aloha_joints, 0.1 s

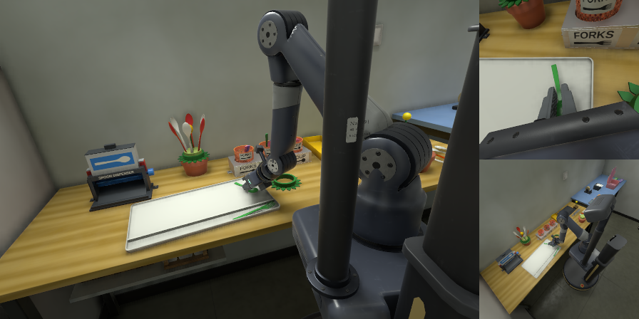R joints -37 52 120 -1 -42 0, 420 278 20, 60 47 -65, 61 -79 0, 12. Torso joints 468. Base. Camera -375 298 468, 92 0 -39, -4 -99 -9
[-0.653, 0.916, 2.096, -0.009, -0.734, 0.000, 0.11, 0.468, 0.000, 0.000, 0.000]

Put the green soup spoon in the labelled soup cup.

[-0.654, 0.922, 2.093, -0.008, -0.735, -0.001, 0.08, 0.468, 0.000, 0.000, 0.000]
